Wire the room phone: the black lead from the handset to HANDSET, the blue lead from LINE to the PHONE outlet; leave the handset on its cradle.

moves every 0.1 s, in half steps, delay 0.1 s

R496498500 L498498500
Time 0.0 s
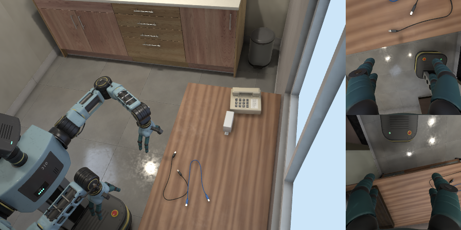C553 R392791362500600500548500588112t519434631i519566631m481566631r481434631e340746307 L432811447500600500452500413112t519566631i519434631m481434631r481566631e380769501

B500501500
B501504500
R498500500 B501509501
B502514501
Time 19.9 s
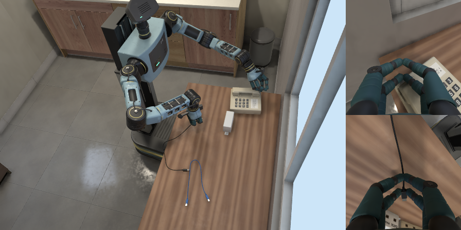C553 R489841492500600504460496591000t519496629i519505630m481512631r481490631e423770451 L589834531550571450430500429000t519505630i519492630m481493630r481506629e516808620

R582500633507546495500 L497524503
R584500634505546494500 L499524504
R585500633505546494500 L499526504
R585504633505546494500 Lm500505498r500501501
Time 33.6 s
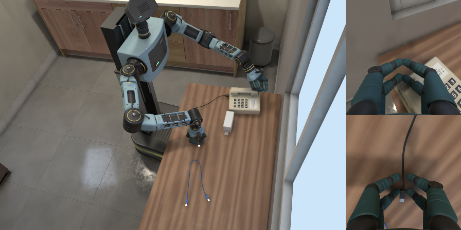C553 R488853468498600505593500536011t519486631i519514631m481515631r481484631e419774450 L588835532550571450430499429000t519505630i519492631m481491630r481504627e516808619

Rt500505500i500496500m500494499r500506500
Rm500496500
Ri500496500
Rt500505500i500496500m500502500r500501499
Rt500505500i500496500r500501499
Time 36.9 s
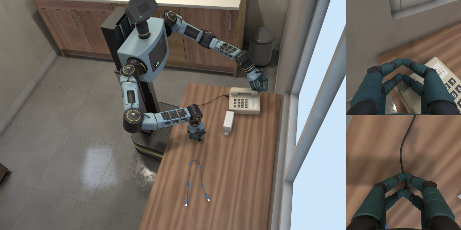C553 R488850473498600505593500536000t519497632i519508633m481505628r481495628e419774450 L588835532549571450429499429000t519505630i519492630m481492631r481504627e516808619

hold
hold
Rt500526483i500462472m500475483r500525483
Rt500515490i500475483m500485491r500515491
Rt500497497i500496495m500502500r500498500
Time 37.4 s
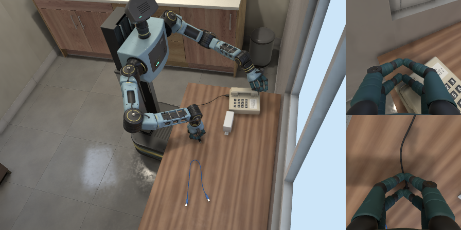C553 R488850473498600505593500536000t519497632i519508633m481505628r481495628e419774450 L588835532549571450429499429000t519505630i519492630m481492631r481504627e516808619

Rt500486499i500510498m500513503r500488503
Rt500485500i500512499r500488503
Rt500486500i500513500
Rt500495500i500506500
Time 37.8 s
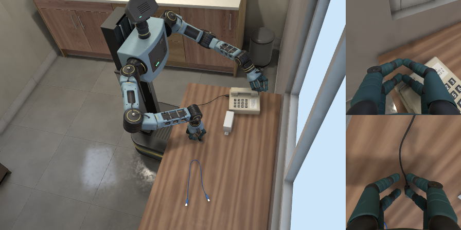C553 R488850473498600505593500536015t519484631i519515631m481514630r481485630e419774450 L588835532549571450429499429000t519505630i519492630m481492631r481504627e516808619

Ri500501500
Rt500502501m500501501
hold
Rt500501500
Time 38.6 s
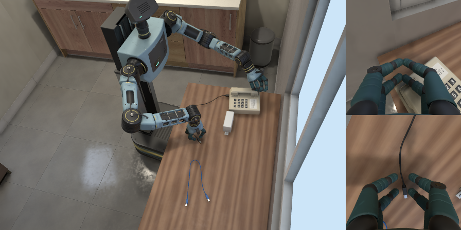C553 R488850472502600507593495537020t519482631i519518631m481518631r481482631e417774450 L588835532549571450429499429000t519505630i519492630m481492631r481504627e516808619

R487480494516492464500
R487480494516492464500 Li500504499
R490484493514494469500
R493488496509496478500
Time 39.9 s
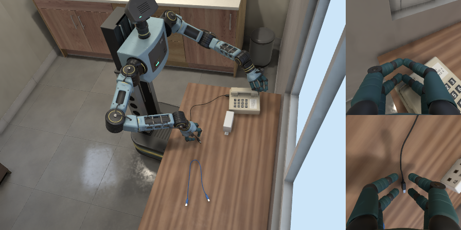C553 R486846471527594519585467541017t519484631i519517631m481516631r481483631e398773451 L588835532549571450430499429000t519505630i519492630m481492631r481504627e516808619

R504532501500494500500t500505498i500493497m500492497r500508497
R504534501499496499500t500501500i500499500m500499500r500501500
R501530501
R503522503
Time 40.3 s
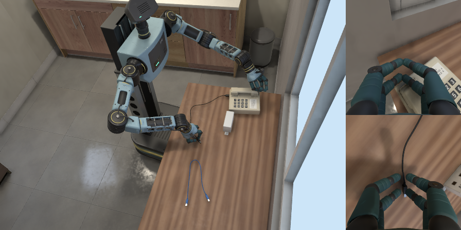C553 R487851471527594520583467544009t519487630i519513630m481512630r481487630e400774451 L588835532549571450430499429000t519505630i519492630m481492631r481504627e516808619

R504514504
R510508507499500504500
R516508509496500510500m500501501
R521508513491500519500
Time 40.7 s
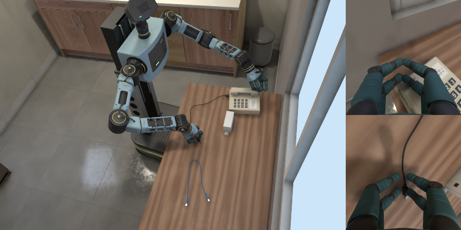C553 R487852471527594520583467544012t519486631i519514631m481514631r481486631e401774451 L588835532550571450430499429000t519505630i519492630m481492631r481504627e516808619

R523510513486500528500e576502496
R522510514483500533500e592500499
R523508513482500538500r500498502
R519508512482500535500m500498499r500497502
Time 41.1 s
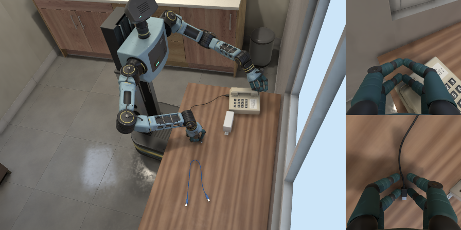C553 R490853473514598513587482546012t519486631i519514631m481515632r481488630e411775450 L588835532550571450430499429000t519505630i519492630m481492631r481504627e516808619

R516508509485500529500
R510508507491500519500m500499499r500497502
Rr500499502
hold
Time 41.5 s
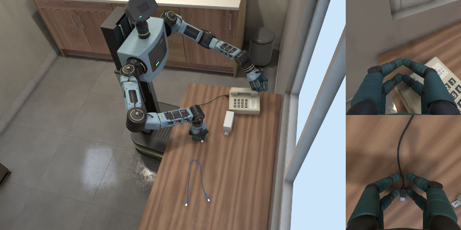C553 R492853474500600505588498547012t519486631i519514631m481514631r481485631e423774451 L588835532550571450430499429000t519505630i519492630m481492631r481504627e516808619

Li500503498
R501508501501500501500
Rr500501501
Rt500505500i500495500m500496500r500506500 Li500503499
hold
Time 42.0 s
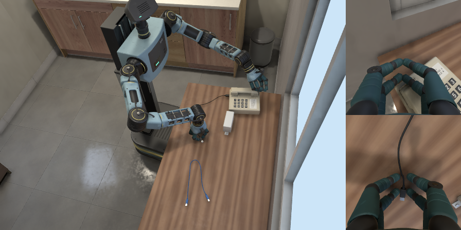C553 R492853474498600504588500547012t519486631i519514631m481514631r481484632e424774451 L588835532550571450430499429000t519505630i519492630m481492631r481504627e516808619

Ri500495499m500496500
R503508503t500505500i500494500m500501500r500502499
Rt500505500i500495500
Rt500505500i500495500 Lr500501502
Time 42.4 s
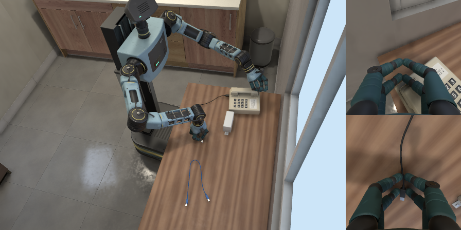C553 R492853474498600504588500547001t519492631i519509631m481513631r481484632e424774451 L588835532550571450430499429000t519505630i519492630m481492631r481504627e516808619

Rt500506500i500493500r500501500
Rt500507499i500492499r500501500
Rt500507497i500489496m500493498r500508498
Rt500518490i500475486m500478490r500523490
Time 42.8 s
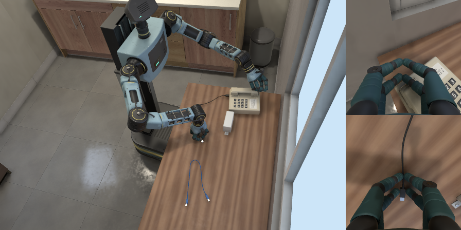C553 R492853474498600504588500547000t519492633i519508633m481513631r481484631e424774451 L588835532550571450430499429000t519505630i519492630m481492631r481504627e516808619

Rt500526483i500464474m500467480r500534480 Li500504499
Rt500529482i500461470m500465477r500536477
R499506501t500528482
Ri500464472
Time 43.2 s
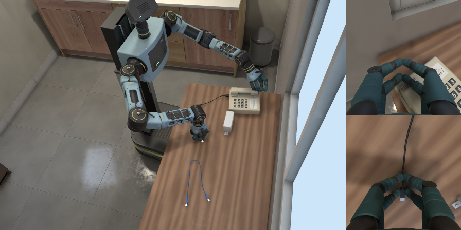C553 R492853474498600504588500547000t519495631i519506632m481510630r481487630e424774451 L588835532550571450430499429000t519505630i519492631m481492631r481504627e516808619

R499504501
R499500501
R499494501
R499474501
R501452501
R501442501 Lr500502502
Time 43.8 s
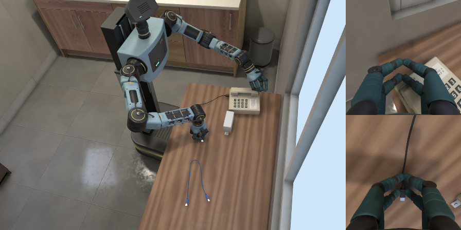C553 R492852474498600505588500547000t519495631i519506632m481510630r481487630e424774451 L588835531549571450430499429000t519505630i519492631m481492631r481504627e516808619

R501444501
R501462501
hold
hold
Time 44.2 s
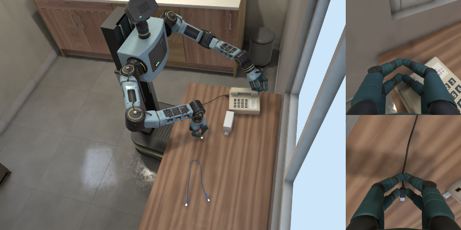C553 R492844474498600505588500547000t519495631i519506632m481510630r481487630e422772451 L588835532549571450430499429000t519505630i519492631m481492631r481504627e516808619

hold
hold
R505496512500496500500
R511492526500490500500
R520488553500480500500
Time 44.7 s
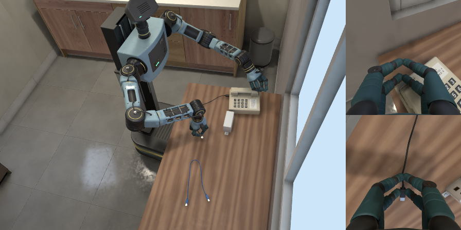C553 R492843474498600505588500547000t519495631i519506632m481510630r481487630e422772451 L588835532549571450429499429000t519505630i519492631m481492631r481504627e516808619

R531486576499470501500
R541488604500460500500e576496520
R549492622500452500500e598492531
R554496634500448500500e606494541
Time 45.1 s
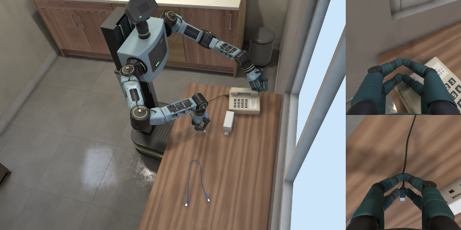C553 R496841484497600504581500559000t519495631i519506632m481510630r481487630e429771452 L588835531550571450430499429000t519505630i519492631m481492631r481504627e516808619

R557498637500448500500
R556498639500446500500
R556500639500448500500
R556500639501446499500
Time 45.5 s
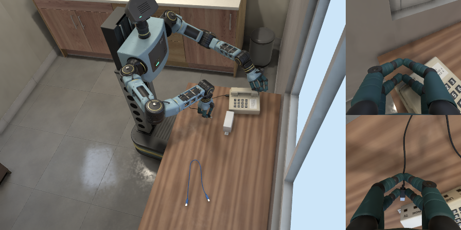C553 R505841505495600502561501579000t519495631i519506632m481510630r481487630e447771460 L588835532549571450430499429000t519505630i519492631m481492631r481504627e516808619

R557500637501446499500
R560500634501448499500e593508600
R564500627501450499500e587502607
R568500610501456499500
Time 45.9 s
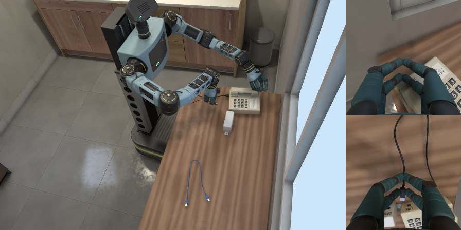C553 R514841526495600501536501593000t519495631i519506632m481510630r481487630e463773473 L588835532549571450430499429000t519505630i519492631m481492631r481504627e516808619

R568502585501462499500
R564502555501474499500
R557502529501484499500 Li500503498
R543500512501492499500
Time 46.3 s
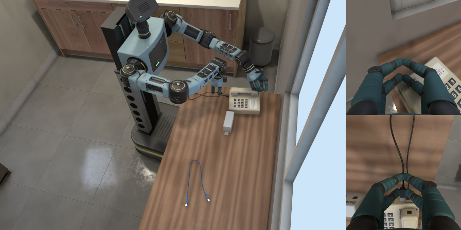C553 R523841540494600500516501599000t519495631i519506632m481510630r481487630e473773489 L588835532549571450430499429000t519505630i519492631m481492631r481504627e516808619

R528500501
R515500498 Li500503499
hold
hold
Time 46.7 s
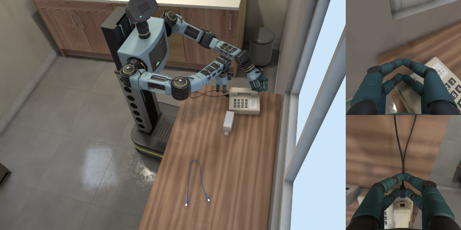C553 R530841543494600500511500599000t519495631i519506632m481510630r481487630e475774494 L588835532549571450430499429000t519505630i519492630m481492631r481505627e516808619

hold
hold
Lr500501502
hold
R500502497
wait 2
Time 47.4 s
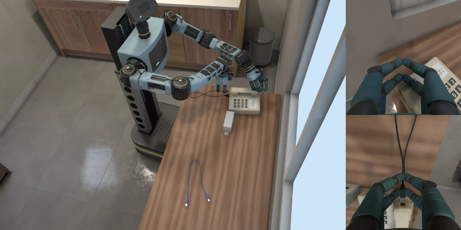C553 R530841542495600500511500599000t519495631i519506632m481510630r481487630e475774493 L588835532549571450430499429000t519505630i519492630m481492631r481504627e516808619

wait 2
R504498498
R508498500500498500500
R511496499
R514498499499498501500
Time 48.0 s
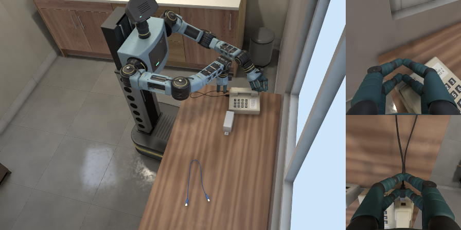C553 R530841542495600500511500599000t519495631i519506632m481510630r481487630e475774494 L588835532549571450430499429000t519505630i519492630m481492631r481504627e516808619

R513498498 Li500504499
R513500498
R515500498
R517500496
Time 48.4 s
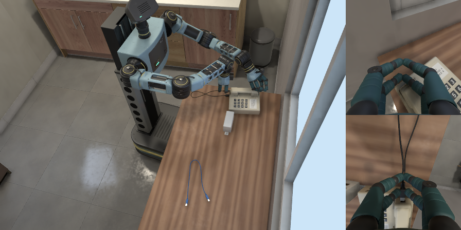C553 R532840542494600500510501599000t519495631i519506632m481510630r481487630e476774496 L588835532549571450430499429000t519505630i519492631m481492631r481504627e516808619

R520500496
R521500497
R522502496
R524502494t500525484
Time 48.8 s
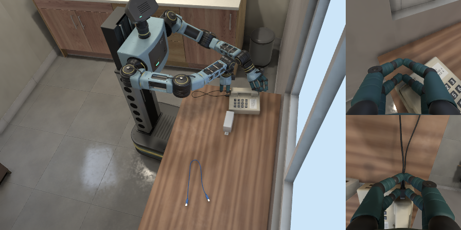C553 R535840542494600500510501600000t519495631i519506632m481510630r481487630e477775498 L588835532550571450430499429000t519505630i519492631m481492631r481504627e516808619

R520502496
R517500496
hold
Lm500504498
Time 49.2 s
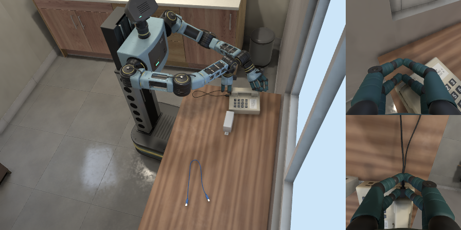C553 R536840542494600500510501600000t519495631i519506632m481510630r481487630e477775500 L589835531550571450430499429000t519505630i519492631m481491631r481503628e516808619

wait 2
R507500498 Lm500504498
R504500498
R500500497
R496500499
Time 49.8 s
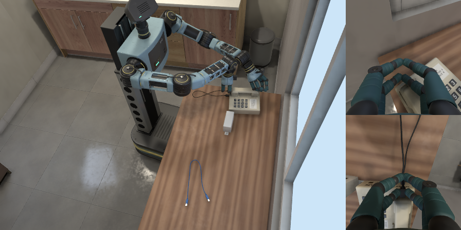C553 R537840542494600500510501600000t519495631i519506632m481510630r481487630e477775500 L589835531550571450430499429000t519505630i519492631m481491631r481503627e516808619

Lr500503501
hold
Li500503498
hold
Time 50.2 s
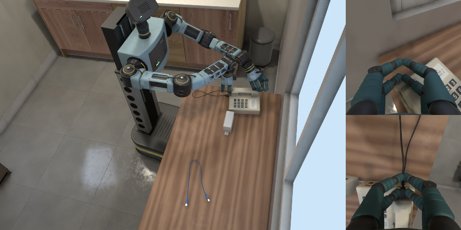C553 R536840541494600500510501599000t519495631i519506632m481510630r481487630e477775499 L589835531550571450430499429000t519505630i519492631m481491631r481504627e516808619

hold
hold
hold
R497500500
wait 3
Ri500464473r500534478 L497512503r500502502
Rt500517489i500474482m500475485r500526485 L497506503
Rt500500497i500494494m500493496r500509496 L497494503
Rt500488500i500510499m500506500r500496500 L497480503
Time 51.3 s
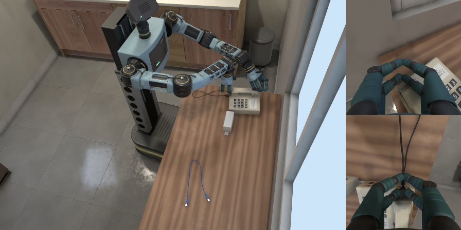C553 R536840541494600500510501599000t519495631i519506632m481510630r481487630e477775498 L589835532550571450430499429000t519505630i519492630m481491631r481504627e516808619

R497498500t500486501i500513500m500508501r500495501 L497464500
R496494499t500487501i500514501m500508501r500494501 L497448500
R492486500t500490501i500508501 L497444500m500503499r500499500
R489476501i500502500m500502500r500498500 L497450500t500501501i500500501m500500501r500503502
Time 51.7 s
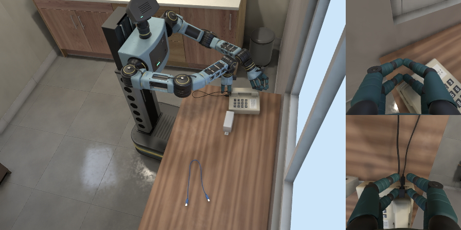C553 R536840542494600500510501599016t519484631i519516631m481516631r481482631e477775498 L589831532550571450430500429000t519505630i519492630m481492630r481506629e516807620

R486462501 L499462499r500502502
R485450502t500502500m500499500r500501500 L499472499i500501501m500501501r500501501
R485444502t500504500e499468489 Li500502500r500499500
R487442502 Lt500499500i500503500m500502500r500497500
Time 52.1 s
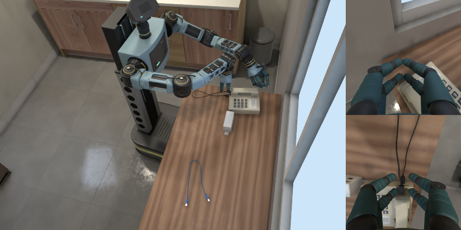C553 R535835542494600500510501599024t519478631i519518631m481519631r481480631e476772496 L589825532550571450430500429000t519507631i519492631m481492631r481508631e518805619

R492450500 Lt500493496i500512493m500512494r500488494
R494460500 Lt500483490i500525484m500525484r500476485
Lt500481489i500528481m500527481r500473482
R497488500 Lt500489494i500518489m500518489r500483490
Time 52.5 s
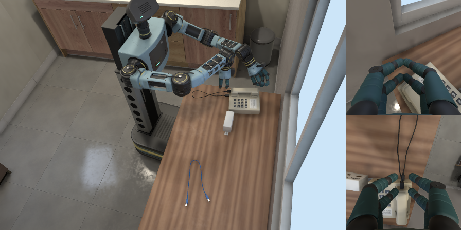C553 R533827542494600500510501599020t519482631i519518631m481518631r481481631e476768495 L589824532550571450430500429000t519505630i519494630m481495630r481506630e518805619

Lt500496498i500508496m500508496r500493496
Lt500501500i500500499m500500499r500501499
Lt500501500m500500499
hold
hold
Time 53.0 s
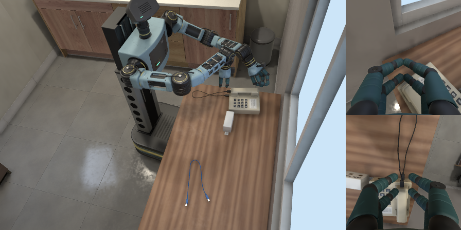C553 R533826542494600500510501599020t519482631i519518631m481518631r481481631e476767495 L589824532550571450430500429000t519507630i519493630m481494630r481508629e518805619

hold
L496498499t500491495i500514492m500514492r500486493
Lt500483490i500526483m500526483r500474484
Lt500482488i500528480m500527480r500473481
Lt500489494i500519489m500518489r500482489
Lt500496497i500509495m500509495r500492495
Lt500502501i500499500m500499500r500502500
Lt500503501i500498501m500498501r500503501
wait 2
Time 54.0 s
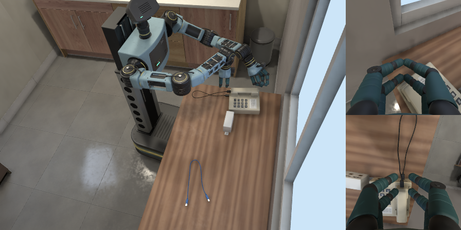C553 R533826542494600500510501599020t519482631i519518631m481518631r481481631e476767495 L589824532550571450430500429000t519508629i519493629m481493629r481508629e518805619

L490498502t500492496i500512494m500512494r500488494
L479498508t500482491i500525484m500525484r500475485
L461500516t500479487i500530477m500530477r500470478
L442498526t500485492i500522485m500522485r500477486e488520543
L423500535t500492496i500514492m500513492r500486492e483526558
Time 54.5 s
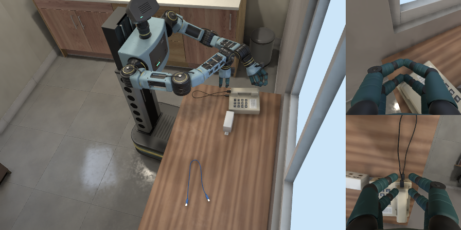C553 R533826542494600500510501599020t519482631i519518631m481518631r481481631e476767495 L586824532550571450430500429000t519505628i519495628m481496628r481506628e517807621

L407498541t500499500i500504498m500504498r500496498
L405500541t500503501i500497501m500497501r500503501
L410500538t500503501r500503501
L429500531
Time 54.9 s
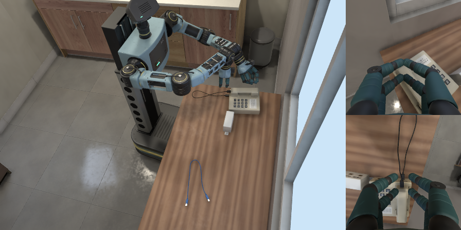C553 R533826542494600500510501599020t519482631i519518631m481518631r481481631e476767495 L574824538551570450430500429000t519507629i519494629m481494629r481507628e514811630

L449500521t500497499i500504498m500503498r500497498
L468498512t500487494i500519490m500518490r500482490
Lt500479487i500530479m500529479r500471480
Lt500481489i500527481m500526481r500474482
